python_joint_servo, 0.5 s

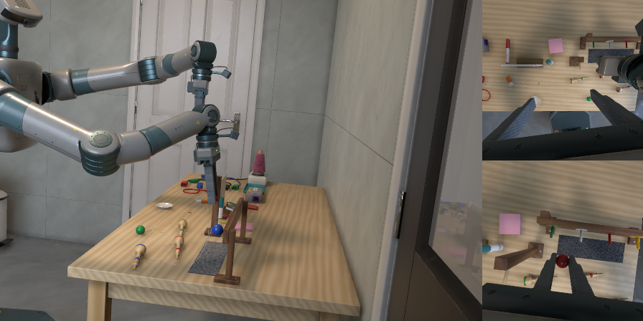R joints 69 19 -51 73 52 -105 48, 771 -174 906, 17 -3 -98, -16 -99 0, 28. L joints 104 7 -86 63 -80 101 -123, 697 3 1103, 0 0 -100, 0 -100 0, 128. Torso joints 671. Camera 785 -1568 1258, 4 99 -16, 100 -3 9
right.servo_j([1.200, 0.334, -0.899, 1.279, 0.899, -1.831, 0.840])
right.gripper.move(0.028)
left.servo_j([1.815, 0.129, -1.498, 1.103, -1.401, 1.770, -2.142])
left.gripper.move(0.128)
torso.move(0.671)

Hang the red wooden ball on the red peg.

right.servo_j([1.164, 0.497, -0.839, 1.322, 0.935, -1.831, 0.750])
right.gripper.move(0.018)
left.servo_j([1.814, 0.129, -1.498, 1.102, -1.402, 1.770, -2.143])
